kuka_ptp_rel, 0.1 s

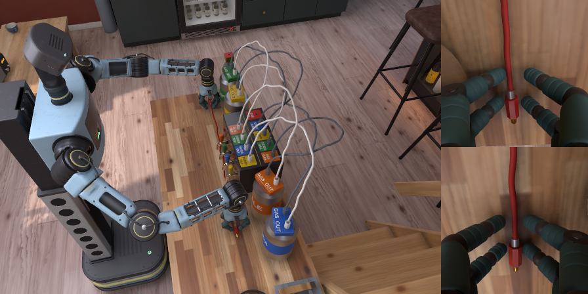R joints 45 39 -41 69 54 -92 18, 548 -341 15, 0 1 -100, 100 -8 0, 18, tips 18 -17 131, 19 17 131, -19 17 131, -19 -17 131. L joints 56 34 -52 57 59 -87 9, 580 319 15, 1 -1 -100, -100 8 -1, 18, tips 19 18 131, 19 -17 131, -19 -20 131, -19 16 131. Torso joints 696. Base. Camera 399 -929 1206, 11 63 -77, 98 -21 -3

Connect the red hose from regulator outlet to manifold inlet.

R: PTP_REL {A1 0.03, A2 -0.03, A3 -0.01, A4 -0.06, A5 -0.01, A6 0.00, A7 -0.02}
R: GRIP(19.0)
L: PTP_REL {A1 0.03, A2 -0.04, A3 -0.01, A4 -0.08, A5 0.00, A6 0.00, A7 -0.03}
L: GRIP(19.9)
L: SET_middle({middle_x 0.0, middle_y 1.2, middle_z 0.1})
L: SET_ring({ring_x 0.0, ring_y 0.9, ring_z 0.5})
